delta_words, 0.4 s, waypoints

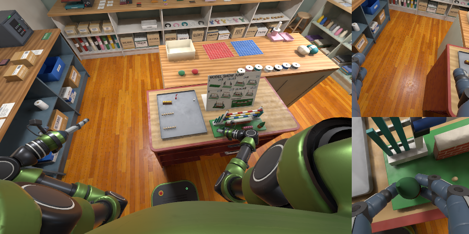R 343 888 421, -10 81 58, 99 12 -1, 22, tips 0 -22 145, 12 15 146, -12 20 146. L -455 495 252, -27 58 77, 95 0 33, 126, tips 0 75 145, 12 -74 147, -12 -74 147. Base. Camera 954, 0 86 51, 100 0 0

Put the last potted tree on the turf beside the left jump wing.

R down 14 close 15t500507498i500496499m500490497 L right 0 B500500500
